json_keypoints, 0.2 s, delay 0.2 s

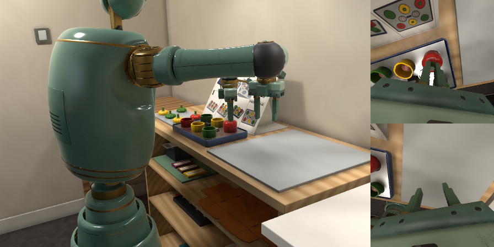R 477 -307 932, -1 0 -100, 34 -94 0, 51. L 504 -94 886, 0 0 -100, -60 -80 0, 11. Base. Camera -380 -1092 1244, 53 80 -27, 82 -57 -6
{"right": {"points": [477.9, -306.9, 1052.1, 465.1, -273.4, 932.3, 488.7, -339.9, 932.0]}, "left": {"points": [503.7, -93.7, 1006.1, 495.0, -106.2, 886.1, 513.5, -81.6, 886.2]}, "base": [0.0, 0.0, 0.000]}

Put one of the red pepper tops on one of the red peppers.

{"right": {"points": [478.0, -306.8, 1052.1, 465.2, -273.3, 932.2, 488.8, -339.8, 931.9]}, "left": {"points": [503.3, -95.3, 1004.6, 490.0, -112.6, 884.4, 517.5, -76.0, 884.7]}, "base": [0.0, 0.1, 0.000]}
